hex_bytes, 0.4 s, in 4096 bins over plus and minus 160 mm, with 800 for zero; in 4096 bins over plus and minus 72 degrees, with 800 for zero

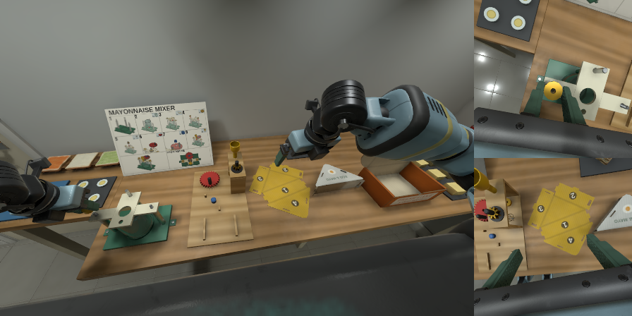R 178 331 341, -7 94 32, 97 -1 25, 109. L -424 412 222, -7 94 33, 98 0 21, 29. Base. Head -8 44. Camera 580, 0 70 72, 100 0 0

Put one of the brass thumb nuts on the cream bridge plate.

80080080080080080002C7D77F58678047FC804D73800800800800800
